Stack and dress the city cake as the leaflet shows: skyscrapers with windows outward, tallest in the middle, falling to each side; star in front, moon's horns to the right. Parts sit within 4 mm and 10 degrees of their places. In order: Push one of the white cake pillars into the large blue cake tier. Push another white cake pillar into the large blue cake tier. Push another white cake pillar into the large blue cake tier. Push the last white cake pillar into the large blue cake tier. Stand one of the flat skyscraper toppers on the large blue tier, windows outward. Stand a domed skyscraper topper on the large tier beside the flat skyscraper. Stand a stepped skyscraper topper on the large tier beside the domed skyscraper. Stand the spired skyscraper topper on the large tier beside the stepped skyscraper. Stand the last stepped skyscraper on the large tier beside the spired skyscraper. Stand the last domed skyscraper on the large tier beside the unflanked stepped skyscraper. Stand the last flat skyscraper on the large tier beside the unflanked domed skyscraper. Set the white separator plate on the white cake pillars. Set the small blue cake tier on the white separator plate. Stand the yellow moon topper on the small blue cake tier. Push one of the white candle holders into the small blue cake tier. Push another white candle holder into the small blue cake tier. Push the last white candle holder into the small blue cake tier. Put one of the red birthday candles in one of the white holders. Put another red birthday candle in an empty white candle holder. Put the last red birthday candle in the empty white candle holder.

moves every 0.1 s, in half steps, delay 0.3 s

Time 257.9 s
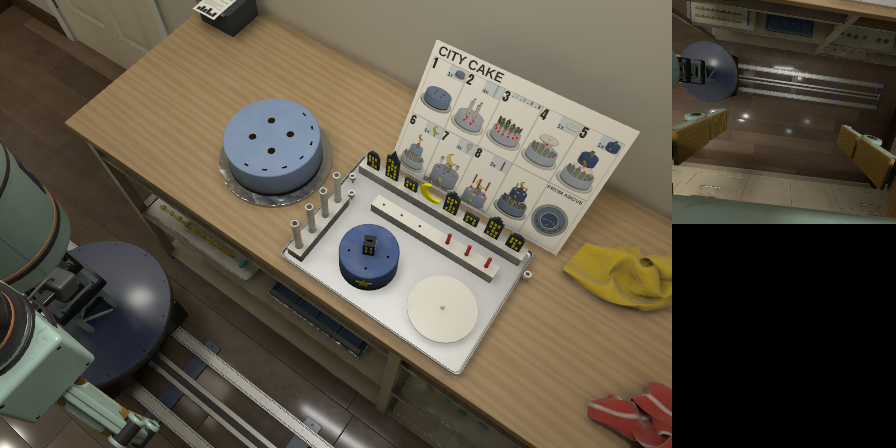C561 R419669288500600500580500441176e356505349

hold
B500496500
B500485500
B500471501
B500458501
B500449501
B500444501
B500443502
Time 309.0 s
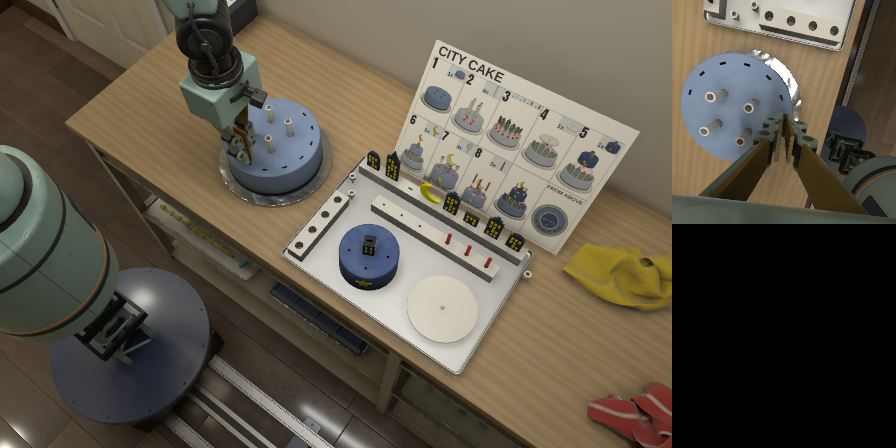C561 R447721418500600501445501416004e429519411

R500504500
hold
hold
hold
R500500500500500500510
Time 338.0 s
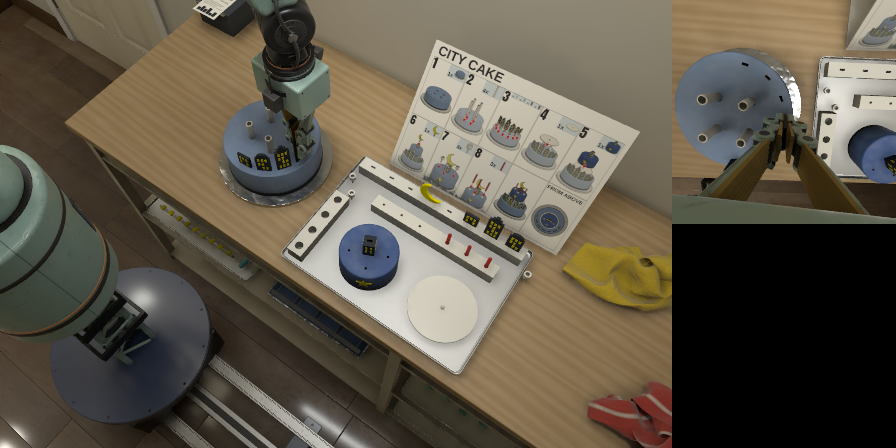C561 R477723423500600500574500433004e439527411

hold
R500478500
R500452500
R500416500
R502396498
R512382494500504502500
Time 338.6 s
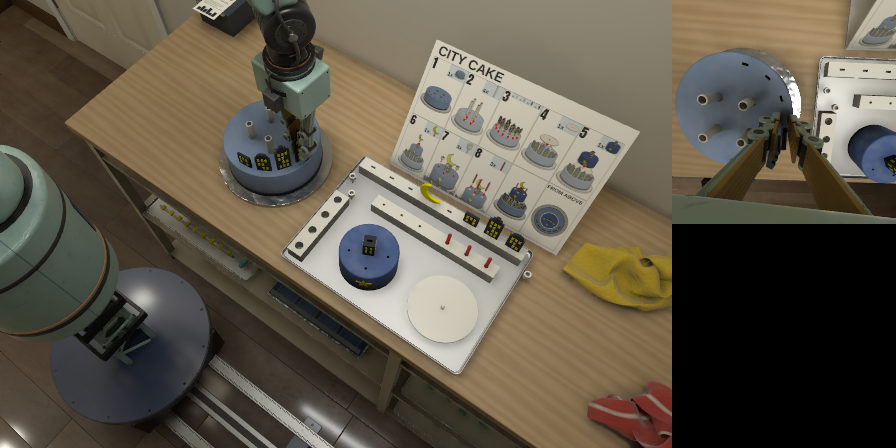C561 R477722423500600500574500433016e438526411

R527384487500512502500
R559410474500526502500
R589438463500538502500
R610472454500544502500
R616494450498548502505
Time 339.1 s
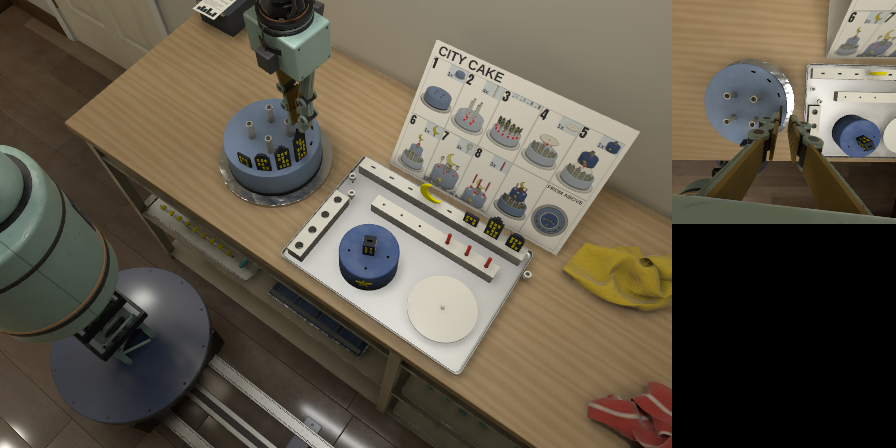C561 R480695422501600500571500430016e419511403

R616510448498548500500
R618520449498548498500
R614526448498548496500
R614532450498548496500
R614538450498548496500
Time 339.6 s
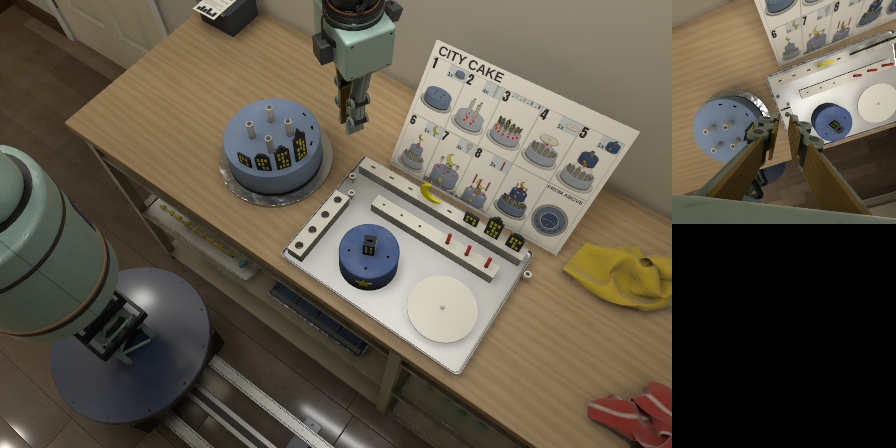C561 R507687411498600501539501408021e429516395

R612542450498546496500
R612546452498546494500
R612550452498546494500
R610554452498546494500
R608556452498546494500
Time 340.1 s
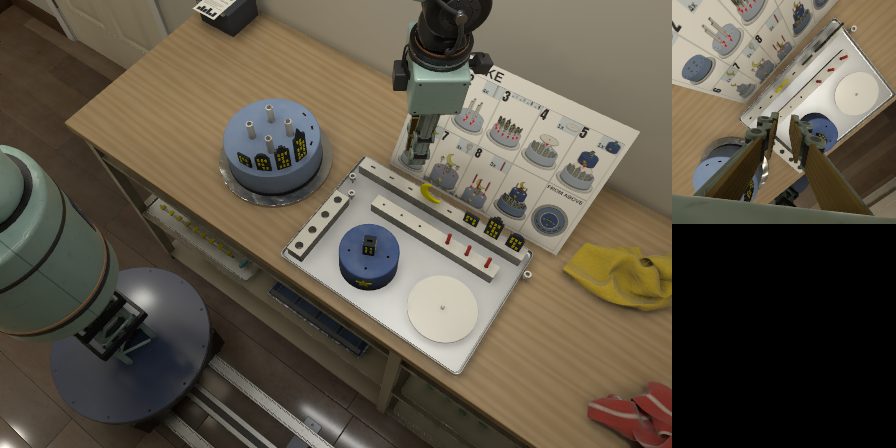C561 R536695398497600501496501400021e450533388

R602558454498542494500
R594558458498538494500
R577554465498532494500
R557544476498524492500
R533534487498514492500
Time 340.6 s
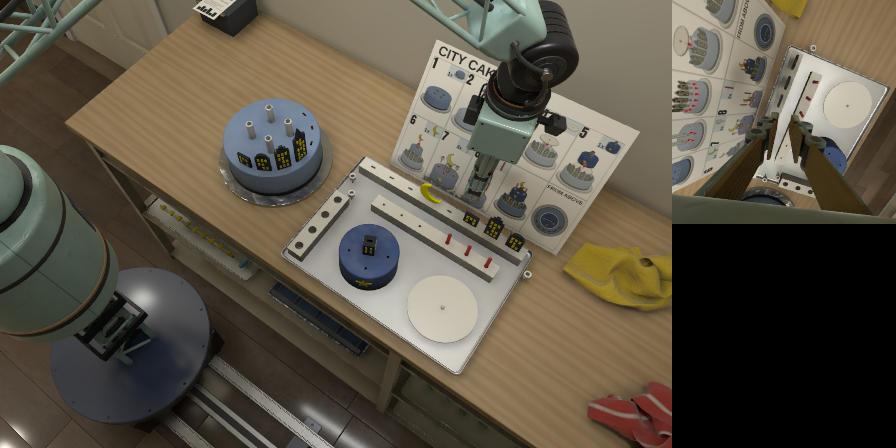C561 R564708386497600501457499410021e470556381

R516522493498506494500
R506514496498502496500
hold
R500500500
hold
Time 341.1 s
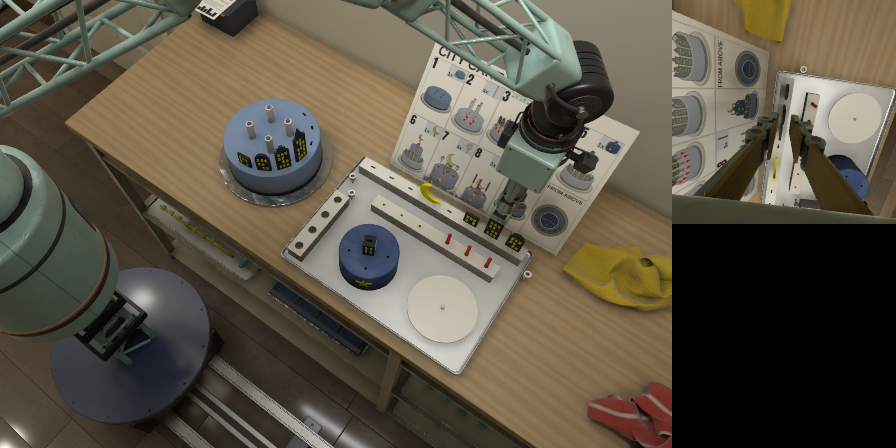C561 R577718380499600500440500420021e479570378

R500504500
R500518500
R502536500
R502556500
R502566500
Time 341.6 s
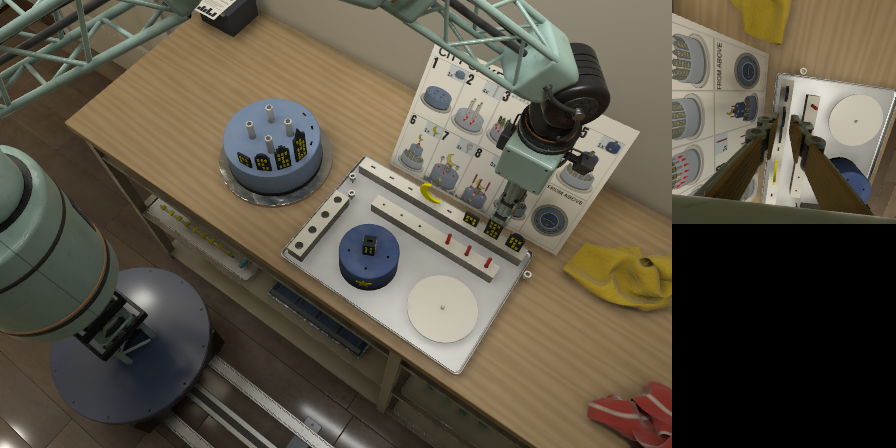C561 R577718380500600500440500420021e478570378

R500564500
R500552500
R498534500
R500522500
R500508500
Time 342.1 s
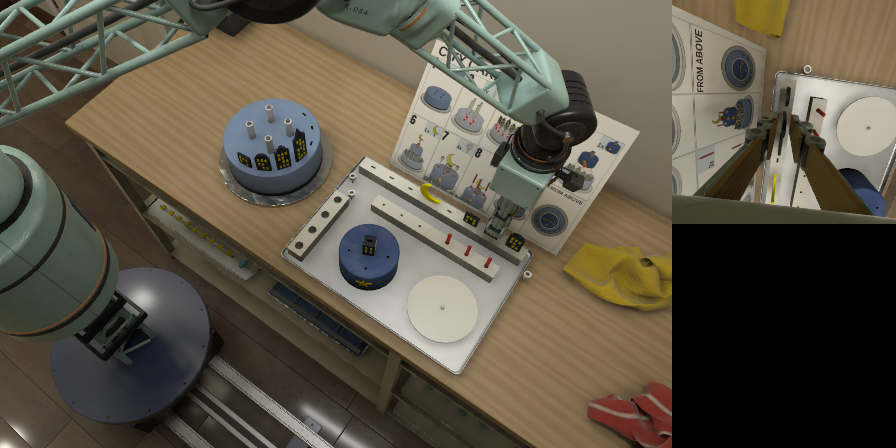C561 R578732380499600500440499420021e483578378

hold
R500500500
R500500500500500500486
hold
hold
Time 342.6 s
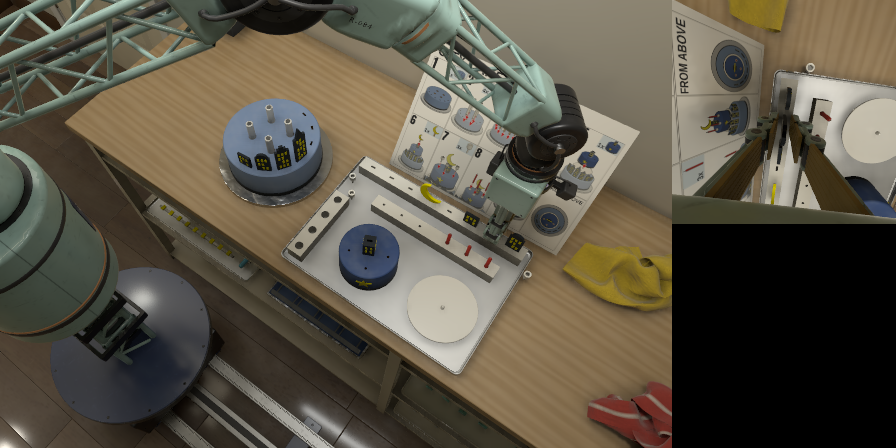C561 R578737380500600500440500420021e484581379

hold
hold
hold
R500478500
R500454500
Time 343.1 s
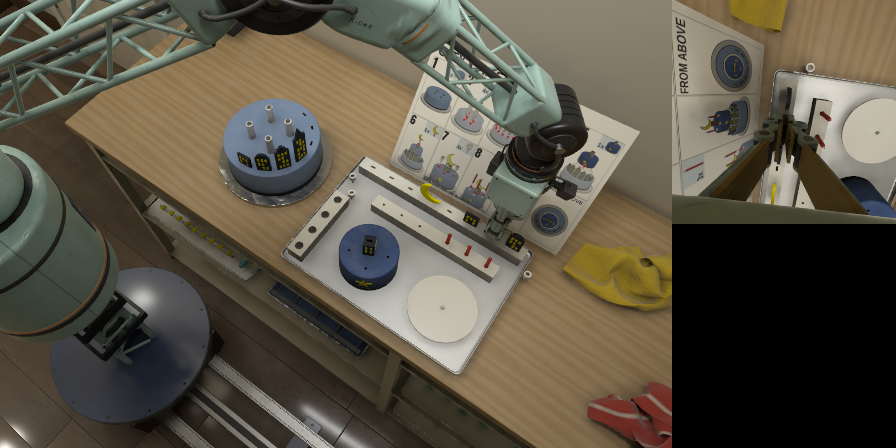C561 R578738380500600500440500420004e484581379

R496426502500498500500
R490416506500494500500
R463416521500480500500
R436422538500464502500
R416438551500452502500
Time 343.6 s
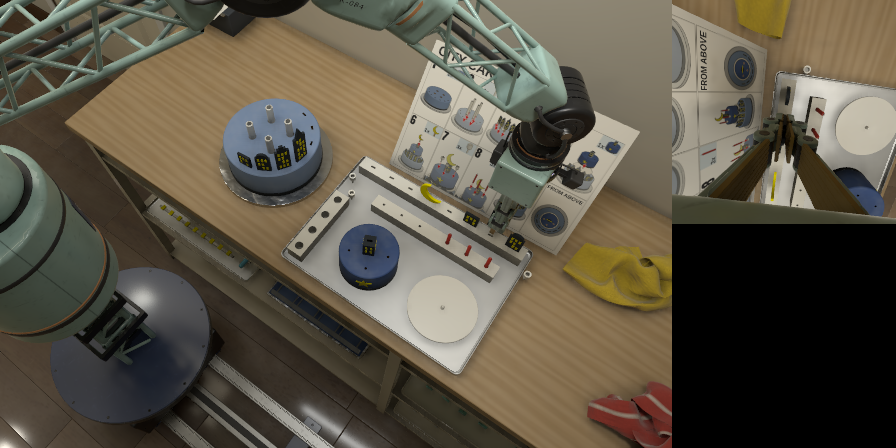C561 R577727380500600500441500419004e481575379

R408456556500446504500
R402470558500444504500
R404476558500444504500
R402482558500444506500
R400488558500442506500
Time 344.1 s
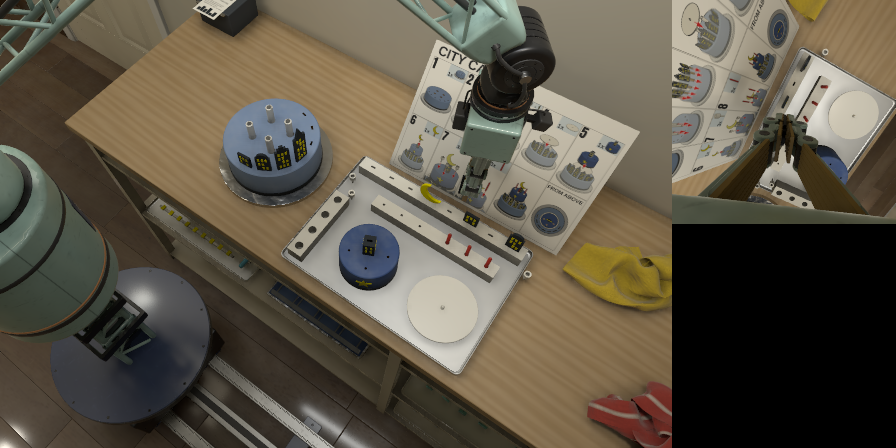C561 R558710391502600500475501403004e467553384

R402494560500442506500
R400494560500442506500
R402496558500442506500
R400500558500444506500
R400504558500444504500
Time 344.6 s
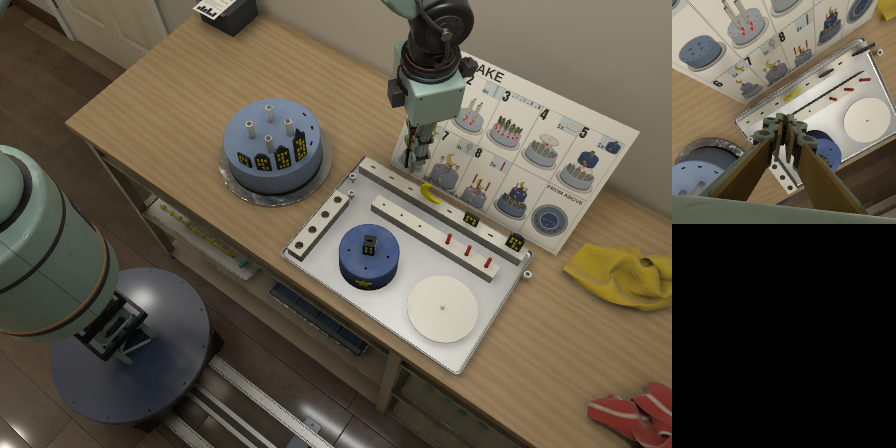C561 R532706406502600500527499404004e453536393

R402506560500442504500
R402508558500442504500
R404512558502444506500
R404516556502446506500
R414520551502450504500
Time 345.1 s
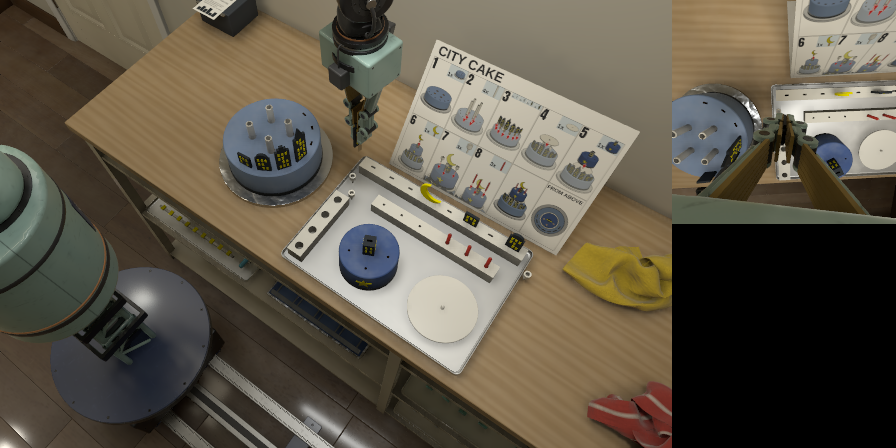C561 R506707422502600499572498431004e440526404

R430520541502460504500
R451522530502472504500
R471522519502482504500
R484518507
hold
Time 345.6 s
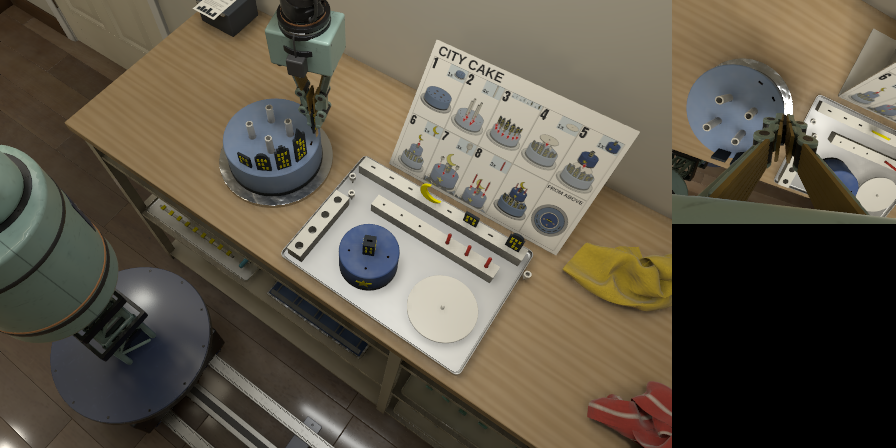C561 R484711435502600499595498468004e432522414

R500502500500500502500
hold
hold
hold
hold
